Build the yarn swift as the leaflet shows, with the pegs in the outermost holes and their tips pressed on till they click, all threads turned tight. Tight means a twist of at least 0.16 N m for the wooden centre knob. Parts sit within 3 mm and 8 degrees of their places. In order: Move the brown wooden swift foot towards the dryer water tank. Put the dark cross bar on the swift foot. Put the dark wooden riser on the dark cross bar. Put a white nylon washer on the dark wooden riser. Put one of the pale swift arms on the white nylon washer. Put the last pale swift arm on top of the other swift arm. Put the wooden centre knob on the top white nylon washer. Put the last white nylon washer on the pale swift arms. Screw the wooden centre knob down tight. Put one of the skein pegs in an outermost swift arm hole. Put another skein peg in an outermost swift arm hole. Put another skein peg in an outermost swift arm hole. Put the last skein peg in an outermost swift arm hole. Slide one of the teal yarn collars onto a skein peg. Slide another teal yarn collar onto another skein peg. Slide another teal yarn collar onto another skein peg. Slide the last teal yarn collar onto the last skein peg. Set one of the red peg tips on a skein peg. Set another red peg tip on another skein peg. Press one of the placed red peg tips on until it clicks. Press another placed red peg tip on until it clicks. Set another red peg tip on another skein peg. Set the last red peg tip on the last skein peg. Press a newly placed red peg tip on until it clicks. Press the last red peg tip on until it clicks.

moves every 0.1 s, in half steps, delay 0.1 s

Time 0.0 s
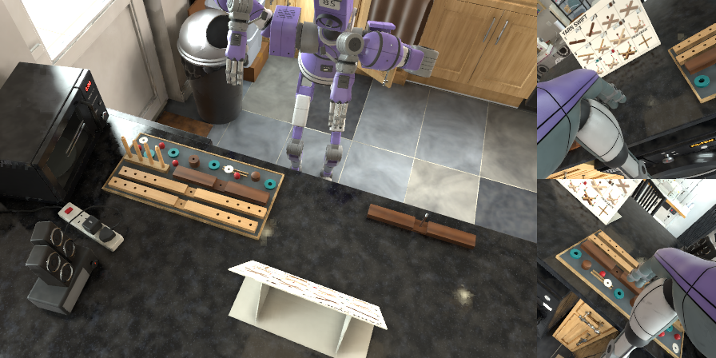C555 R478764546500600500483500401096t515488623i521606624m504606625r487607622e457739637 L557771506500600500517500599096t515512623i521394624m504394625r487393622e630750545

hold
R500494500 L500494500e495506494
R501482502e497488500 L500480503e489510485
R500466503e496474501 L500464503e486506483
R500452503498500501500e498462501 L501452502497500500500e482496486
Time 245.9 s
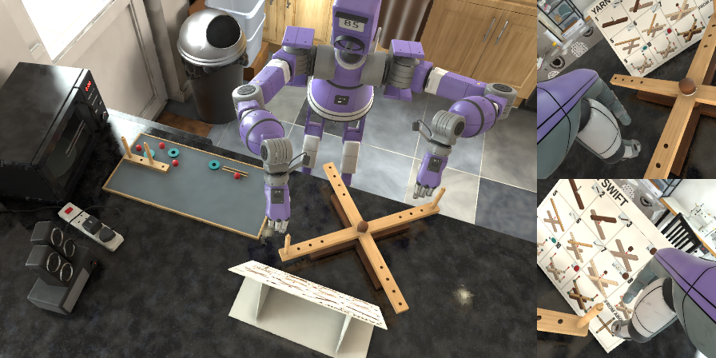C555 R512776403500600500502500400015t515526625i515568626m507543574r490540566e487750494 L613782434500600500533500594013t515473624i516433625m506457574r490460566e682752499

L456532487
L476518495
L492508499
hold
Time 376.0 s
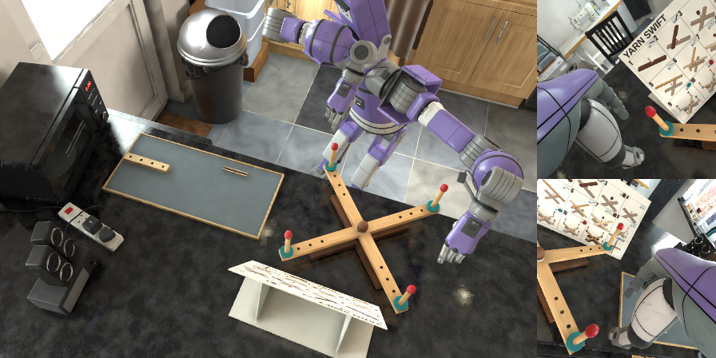C555 R557758482500600500440499420029t515517624i515577625m506544574r490540566e510717546 L617759373499600499561501579028t515483625i515423626m507457575r490460566e656753447

done
